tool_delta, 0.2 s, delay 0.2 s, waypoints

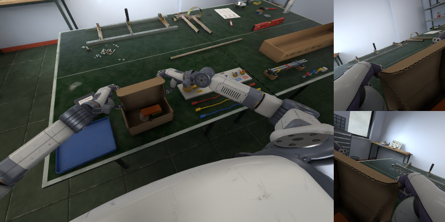R -26 480 490, -58 82 0, -60 -42 68, 61, tips 17 10 125, 21 85 126, 4 85 125, -12 85 121, -27 88 109. L -220 480 405, 37 82 44, 12 42 -90, 60, tips 17 -10 124, 24 -85 126, 6 -85 125, -10 -40 66, -21 -39 59. Base. Camera 1424, 0 82 57, 100 0 0

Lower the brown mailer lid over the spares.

R505466509472491482501t500499499i501499499m500499500r500499500 L505532510528491518501t500501500i500500500m500500500r500500500l500500499 B500500500
